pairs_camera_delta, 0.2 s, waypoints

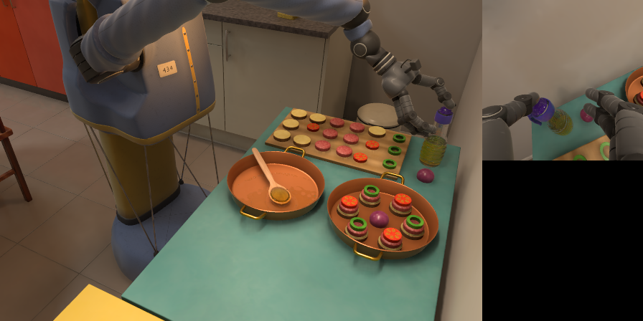R 511 -117 1099, 70 71 -3, -69 67 -28, 82, tips 0 -54 176, 15 51 178, -15 51 178. Base. Camera 729, 0 -81 -59

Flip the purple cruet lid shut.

position x=+0 y=+5 z=+5 rotation rx=-0.8 ry=-1.0 rz=+0.9 grip=-15 thumb thumb_x=+0 thumb_y=+6 thumb_z=+0 index index_x=+0 index_y=+0 index_z=+0 middle middle_x=+0 middle_y=+1 middle_z=+0 | base forward=+0 left=+0 turn_left=+0.0
